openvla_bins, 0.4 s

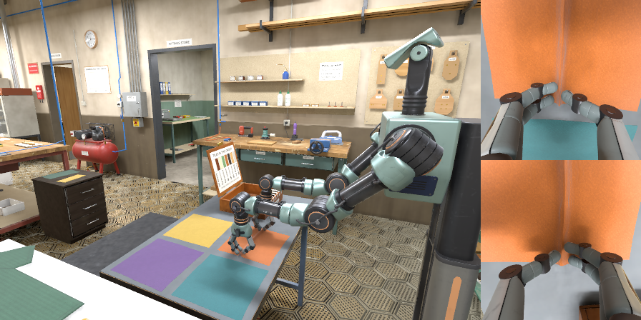R 111 339 1311, -7 99 15, -90 -13 41, 8, tips 0 -9 138, 12 13 142, -12 18 143. L 8 387 1119, 3 94 35, 90 13 -41, 7, tips 0 9 138, 12 -13 142, -12 -17 143. Base. Camera 1458, 0 -97 -24

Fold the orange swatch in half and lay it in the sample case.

129 127 127 128 128 128 83 128 117 132 128 135 131 128 139 132 129 127 127 128 128 128 83 128 147 135 128 113 133 128 107 134 128 128 128
